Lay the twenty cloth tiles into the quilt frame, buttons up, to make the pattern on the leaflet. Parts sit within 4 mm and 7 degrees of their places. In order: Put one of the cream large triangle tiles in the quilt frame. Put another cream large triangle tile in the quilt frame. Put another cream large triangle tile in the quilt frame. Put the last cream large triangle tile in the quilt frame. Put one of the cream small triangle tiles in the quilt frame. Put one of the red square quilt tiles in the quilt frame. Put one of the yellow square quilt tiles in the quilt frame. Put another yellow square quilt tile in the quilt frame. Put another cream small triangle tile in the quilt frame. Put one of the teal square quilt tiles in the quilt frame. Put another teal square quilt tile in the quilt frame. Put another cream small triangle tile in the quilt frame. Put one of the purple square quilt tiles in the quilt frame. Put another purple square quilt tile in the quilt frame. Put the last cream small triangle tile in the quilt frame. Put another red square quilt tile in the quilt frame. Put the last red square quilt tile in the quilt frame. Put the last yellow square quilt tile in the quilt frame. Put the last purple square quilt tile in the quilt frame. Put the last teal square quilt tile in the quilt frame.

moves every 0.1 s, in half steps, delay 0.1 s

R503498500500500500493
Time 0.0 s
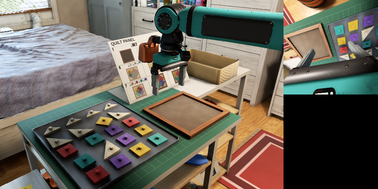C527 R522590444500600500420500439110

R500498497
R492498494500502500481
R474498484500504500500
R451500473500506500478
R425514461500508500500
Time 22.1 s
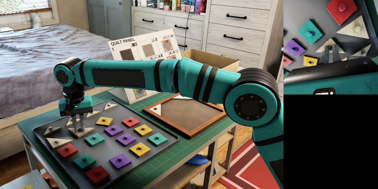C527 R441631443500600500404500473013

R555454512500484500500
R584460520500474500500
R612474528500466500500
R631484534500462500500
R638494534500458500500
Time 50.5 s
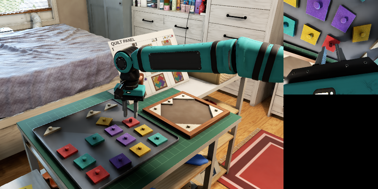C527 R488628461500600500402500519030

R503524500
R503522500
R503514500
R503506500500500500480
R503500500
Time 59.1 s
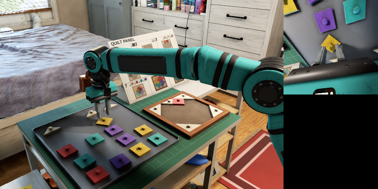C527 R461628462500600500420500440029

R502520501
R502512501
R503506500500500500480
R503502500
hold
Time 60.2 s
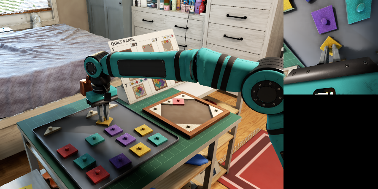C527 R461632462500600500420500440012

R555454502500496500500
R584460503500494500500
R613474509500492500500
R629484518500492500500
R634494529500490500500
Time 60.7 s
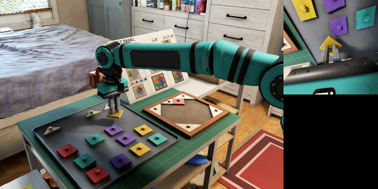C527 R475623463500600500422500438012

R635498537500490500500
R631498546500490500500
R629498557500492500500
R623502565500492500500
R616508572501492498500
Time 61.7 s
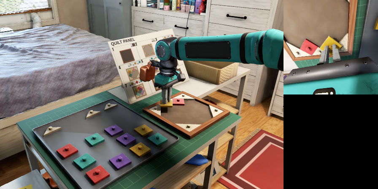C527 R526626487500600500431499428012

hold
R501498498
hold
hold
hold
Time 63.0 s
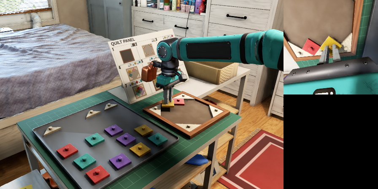C527 R527627488500600500431500428012

R500520500
R500520500
R501516498
R501510498
R499504502
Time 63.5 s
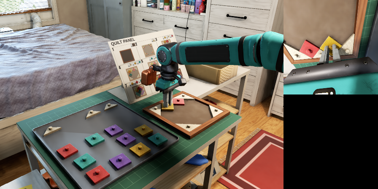C527 R527632488500600500431500428012

R497500505
R497500505
hold
R500498500
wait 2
R500498500500500500517
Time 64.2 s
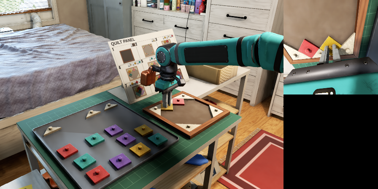C527 R526632489500600500431500428012

hold
hold
hold
R502492497
R501486498
R497476493
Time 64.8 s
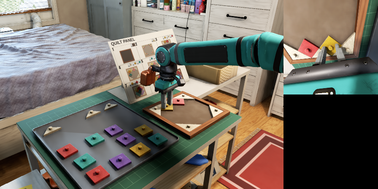C527 R526632489500600500431500428029

R493464485
R481460465
R465462439
R448472411
R435482391
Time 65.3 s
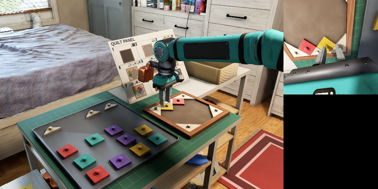C527 R523626484500600500431500428029

R428494380
R426504376
R430512384
R440514398
R458514424499500502500
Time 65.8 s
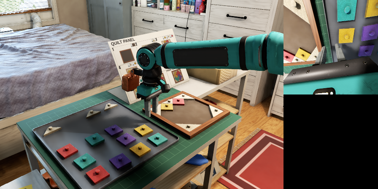C527 R506625457501600500431501428029

R475512453
R489508477
hold
hold
hold
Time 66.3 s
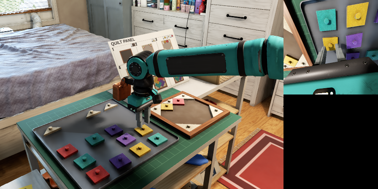C527 R500628446500600500431500428029

hold
hold
R504496501
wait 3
R503508500
R502518501
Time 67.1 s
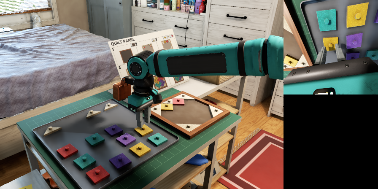C527 R500628446500600500431500428029

R502524501
R503522500
R503516500
R503508500502500501480
hold
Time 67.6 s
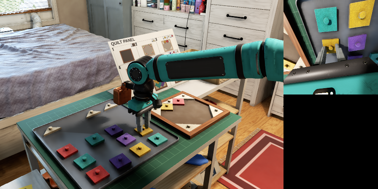C527 R500633447500600500431500428029

hold
hold
R501496498
R501490498
R504480501500498500500
R511464508500492500500
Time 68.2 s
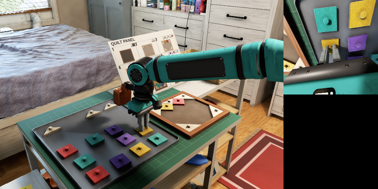C527 R500633446500600501431500428012

R521454519500484500500
R542454542500464500500
R566464566500444500500
R589480592500424500500
R599496602500414500500
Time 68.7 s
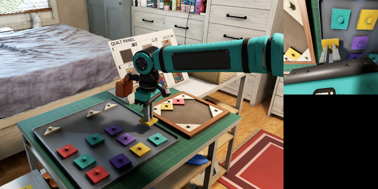C527 R507625453500600500448500415012

R595510597500418500500
R580514581501432498500
R555514554501454498500
R531510529501474498500
hold
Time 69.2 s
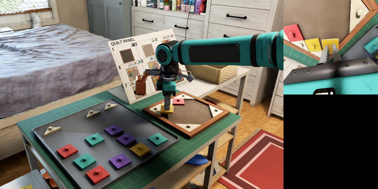C527 R526626474500600500503500400012

R503500502
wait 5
R501498498
hold
hold
R501506498
R500514497
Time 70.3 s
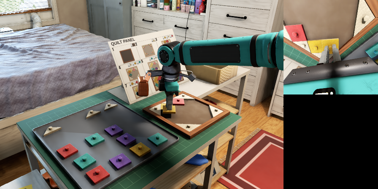C527 R527627475500600500508500400012

R500520497
R501520498
R503516500
R501510498
R496504502
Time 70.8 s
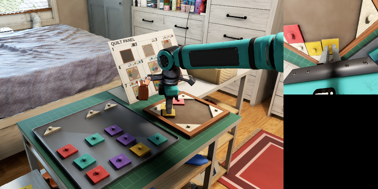C527 R527632475500600500508500400012

R489500505
R491500506
hold
R500498500
hold
hold
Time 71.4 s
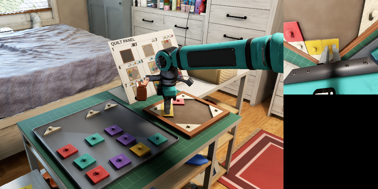C527 R525633476500600500508500400012

R501496498500498500517
hold
hold
hold
R501494498
R501486498
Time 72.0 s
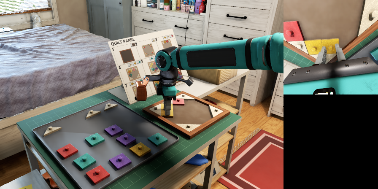C527 R525632476500600500509500400029

R496476499
R486464500
R461460499500498500500
R428462501500496500500
R394472504500494500500
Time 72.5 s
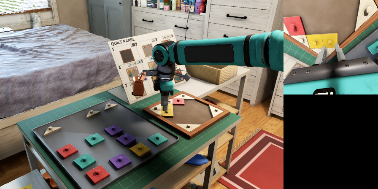C527 R520626476500600500509500400029

R370486504500494500500
R356494503500492500500
R351498502500492500500
R351498502499492502500
R351498502500492503500
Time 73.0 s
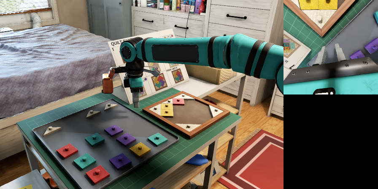C527 R489624477501600500515500401029

R351500502500492503500
R353506504502492501500
R364512505500492500500
R383516503499492502500
R414514503
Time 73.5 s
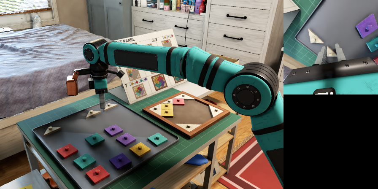C527 R455625477501600500521500402029

R450510501
R477504501
R494500501
hold
hold
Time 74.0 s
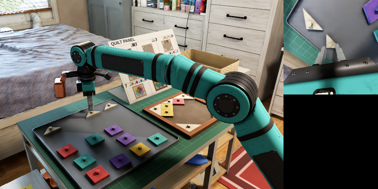C527 R445628478500600500523500403029

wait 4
R504496501
hold
hold
hold
R503506500
R503518500
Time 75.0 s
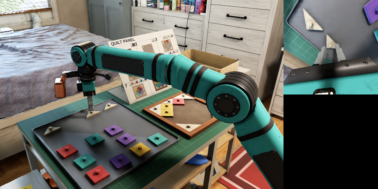C527 R445628478500600500523500403029

R503524500
R503522500
R503512500
R503506500500500500480
hold
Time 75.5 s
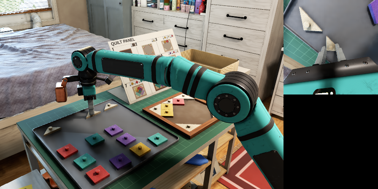C527 R445633478500600500523500403029

hold
hold
hold
R501490498
R503480500
R511464498500504500500
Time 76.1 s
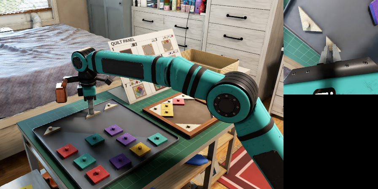C527 R445633478500600500523500403013

R525454496500512500500
R553452491502528501500
R582460487502544501500
R610472483500558500500
R627484480500566500500
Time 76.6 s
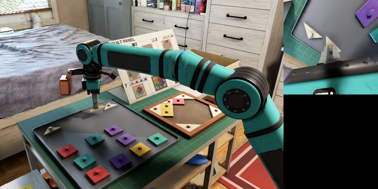C527 R453625477500600500507500400013

R634494477500572500500
R635496478500574500500
R635496478500574500500
R635496478500572500500
R637496477500572500500
